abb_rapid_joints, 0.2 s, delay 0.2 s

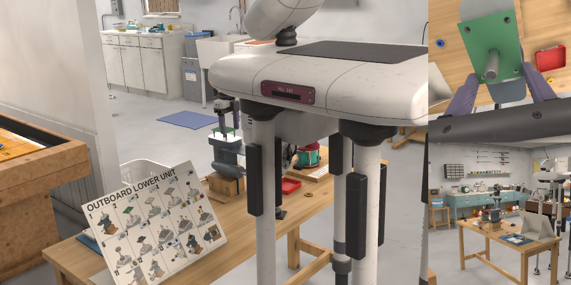R joints 76 106 -87 86 -75 94 8, 718 -288 287, 0 0 -100, 7 -100 0, 63. Torso joints 661. Base. Camera -610 892 858, 73 -60 -33, -65 -75 -7
MoveAbsJ [75.5,105.6,-87.5,86.3,-74.6,93.7,7.7], vmax, fine, tool0;
g_MoveTo 63.3;
Set_torso [660.8];
Set_base [0.0,0.0,0.0];

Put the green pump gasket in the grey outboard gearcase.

MoveAbsJ [75.7,105.1,-88.0,86.7,-75.1,93.1,8.0], vmax, fine, tool0;
g_MoveTo 59.9;
Set_base [-0.1,-0.2,0.0];
